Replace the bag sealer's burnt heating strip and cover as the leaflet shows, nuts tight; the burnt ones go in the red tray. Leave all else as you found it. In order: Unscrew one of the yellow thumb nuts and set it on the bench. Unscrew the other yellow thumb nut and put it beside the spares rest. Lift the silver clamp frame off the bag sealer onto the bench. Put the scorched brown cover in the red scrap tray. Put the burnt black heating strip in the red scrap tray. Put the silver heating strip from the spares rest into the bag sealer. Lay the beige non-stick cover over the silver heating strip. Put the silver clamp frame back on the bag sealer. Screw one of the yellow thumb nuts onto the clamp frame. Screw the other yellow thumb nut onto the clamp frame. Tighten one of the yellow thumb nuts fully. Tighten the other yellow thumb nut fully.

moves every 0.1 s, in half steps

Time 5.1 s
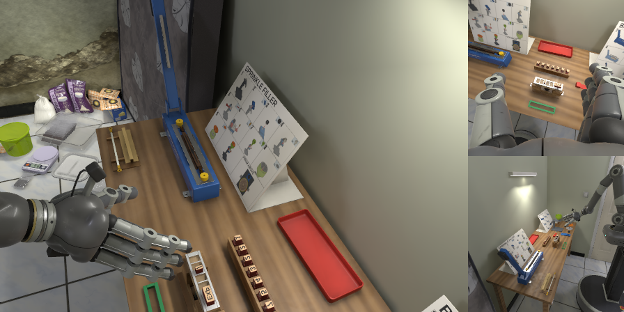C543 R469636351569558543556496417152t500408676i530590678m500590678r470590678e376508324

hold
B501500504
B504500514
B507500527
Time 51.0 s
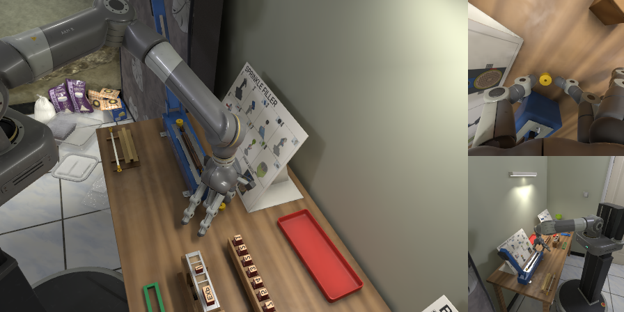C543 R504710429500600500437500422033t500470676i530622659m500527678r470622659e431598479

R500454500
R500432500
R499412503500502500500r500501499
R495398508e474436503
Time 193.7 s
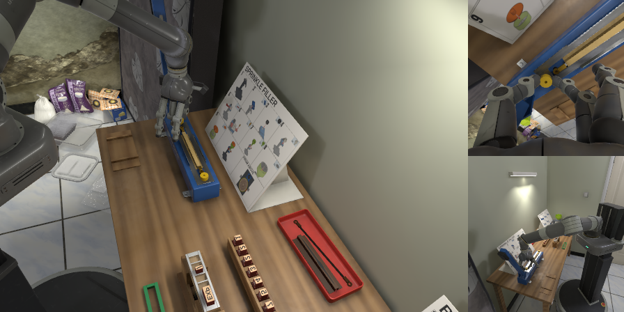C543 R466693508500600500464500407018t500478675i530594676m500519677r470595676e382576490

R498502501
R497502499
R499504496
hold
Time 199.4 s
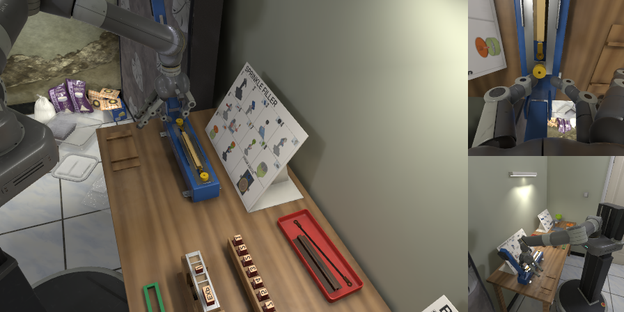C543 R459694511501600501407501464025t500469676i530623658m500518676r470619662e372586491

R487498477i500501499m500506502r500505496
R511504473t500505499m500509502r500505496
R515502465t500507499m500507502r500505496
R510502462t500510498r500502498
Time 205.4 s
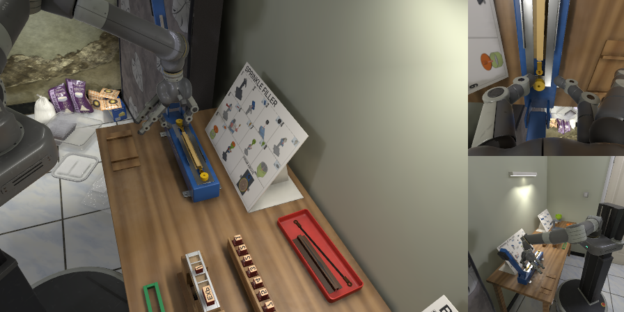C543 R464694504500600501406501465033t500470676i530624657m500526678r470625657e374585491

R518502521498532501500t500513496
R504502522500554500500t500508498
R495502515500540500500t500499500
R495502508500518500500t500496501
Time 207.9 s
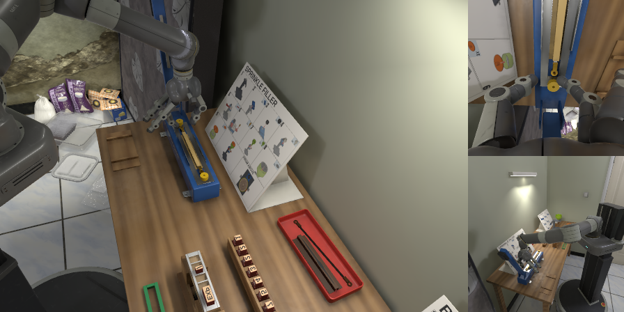C543 R471694507500600500407500464040t500471676i530624657m500534679r470625657e381587492

R504500524e503508501
R492502531m500489498e492508501
R491502535m500485498
R496500531m500481497
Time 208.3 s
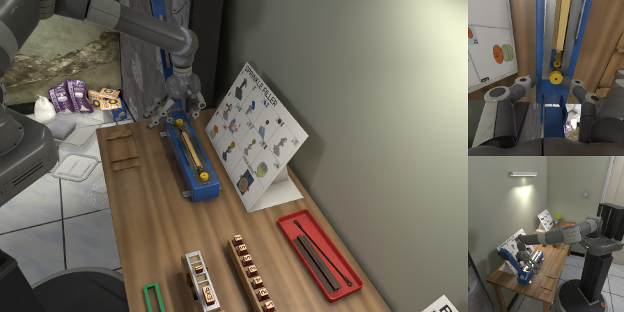C543 R469694512500600500407500464043t500471676i530624657m500538680r470625657e380588492

R493500522m500479496
R459500498m500479495
R428500473m500482495
R446498468m500495499
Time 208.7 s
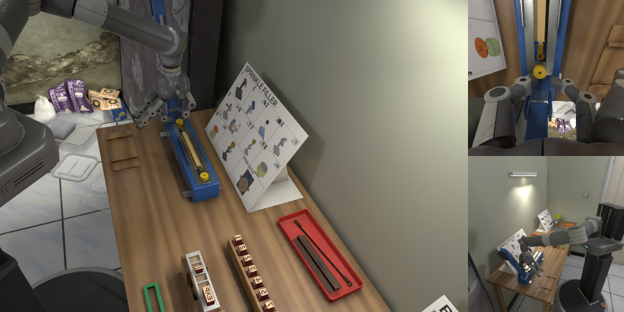C543 R459694511501600501407501464024t500469677i530624657m500517675r470625657e372587492

R487498477m500506502
R509502473m500510503
R513500466t500507498
R511502460t500509498m500505501
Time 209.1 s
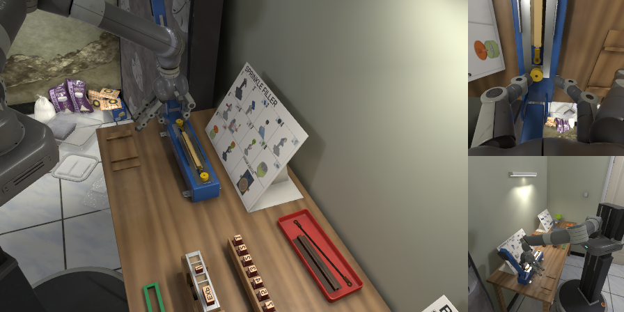C543 R461694508501600501407501463041t500461678i530624657m500525678r470625657e371585491

R514502461t500513497
R522502479t500517496
R529502504498496501500t500518496
R520502520500456500500t500513496e526496501
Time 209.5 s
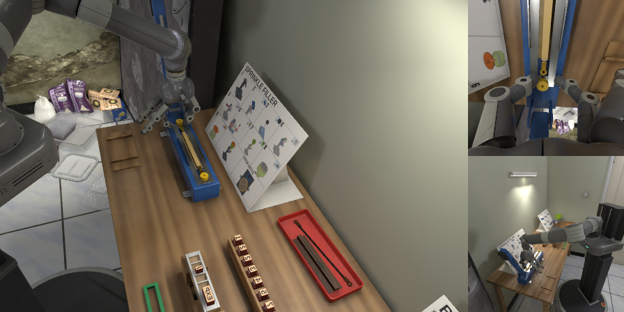C543 R466694505500600500409500458028t500475675i530624657m500526678r470625657e376585491

R504502522500414500500e520476497
R495500515500396500500e521460493
R496500506500400500500t500502499e518460491
R496500501500436500500t500501500
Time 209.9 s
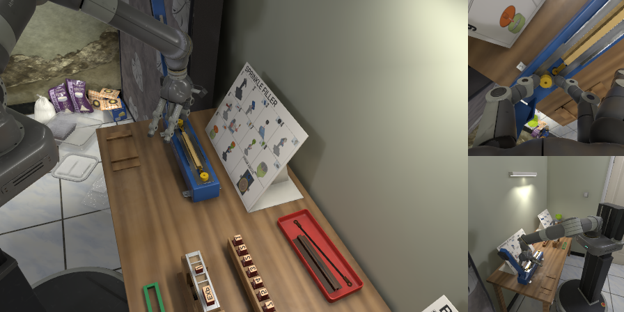C543 R466695508500600500460500409026t500477674i530624657m500526678r470625657e381578490

R497500499500476500500t500500501
Rt500499501
R497500499t500499501
Rm500497500
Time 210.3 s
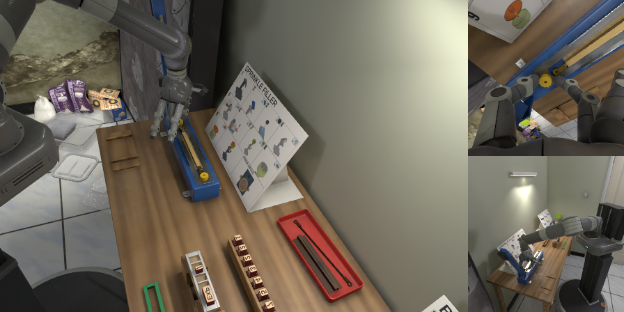C543 R466695508500600500464500407028t500475675i530624657m500526678r470625657e381577490

R500500500500502500500t500499501m500489500
R500500500500504500500t500505499i500498501m500490497r500498502
R500500500500506500500t500516494i500494505m500477490r500493506
R500500500500506500500t500529488i500493506m500463480
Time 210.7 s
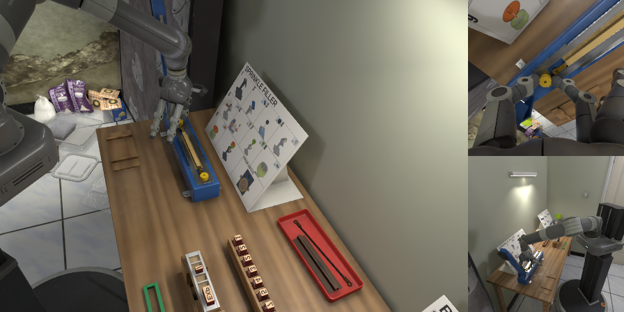C543 R466695508500600500461500408019t500476675i530621660m500519677r470622660e381577490

R500500500500504500500t500531486i500492506m500459477r500493506
R500498500500504500500i500492506r500492506
R499498498500510500500i500492506r500492506
R499498498500516500500i500492505m500459477r500492506
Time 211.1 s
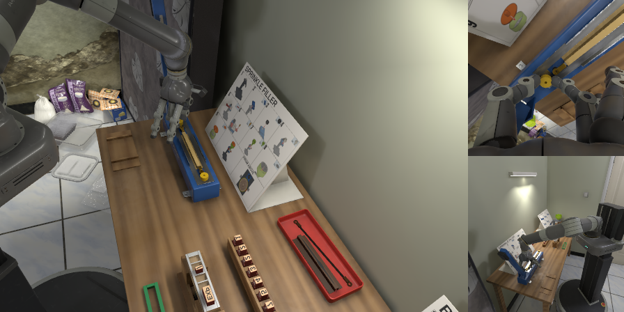C543 R466695508500600500456500410018t500478675i530612667m500519677r470613667e381578490

R499498498500526500500i500492505r500492505
R499498498500534500500i500492505r500492505
R497498499500544500500i500492505
R497498499500552500500i500492505r500494503
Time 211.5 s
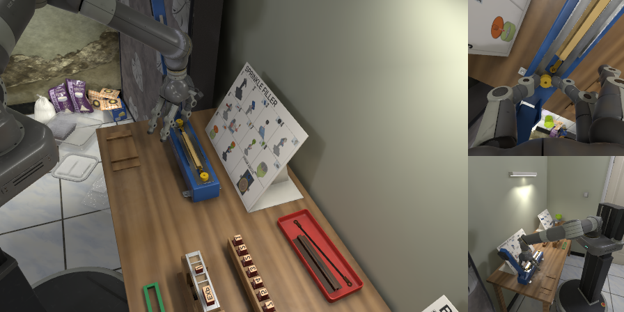C543 R466695508500600500432500426018t500478675i530602673m500519677r470605672e379581491

R498498501501554502500
R498498501503554501500r500495502
R500498500500554500500i500499500r500495502
R500498500500556500500r500495502e484528504
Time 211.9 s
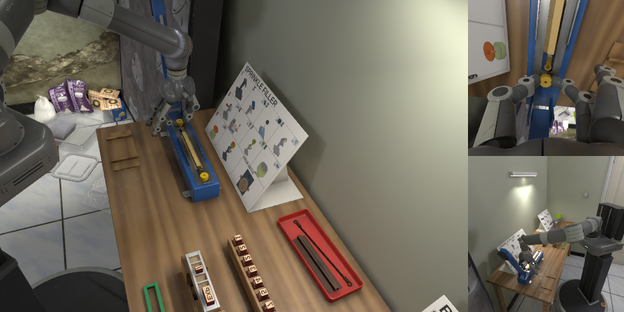C543 R465695508500600500408500460017t500478675i530598676m500519677r470598675e377585492

R500498500500556500500
R500498500500552500500t500527488i500498501m500461479r500497502
R500498500500536500500i500497501r500498501
R500498500500518500500t500528486m500459477
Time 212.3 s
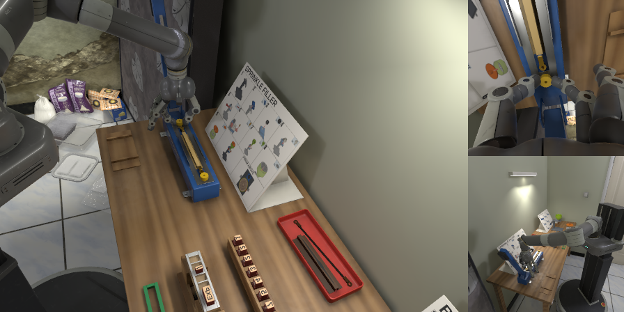C543 R465695508500600500400500491017t500478675i530596676m500519677r470595676e375590492

R500498500500508500500
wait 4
R500496500
hold
hold
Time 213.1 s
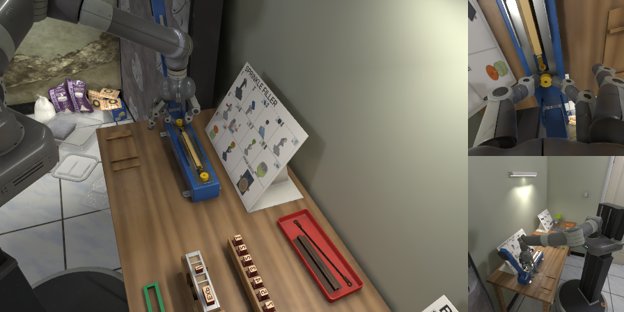C543 R465695508500600500400500493017t500479675i530595676m500519677r470594676e375590492

R499496498502500499500t500516494m500476490
R499496498502496499500t500502500m500497500
R500496500500482500500t500499500m500501500
R500498500499462498500t500498500m500502500
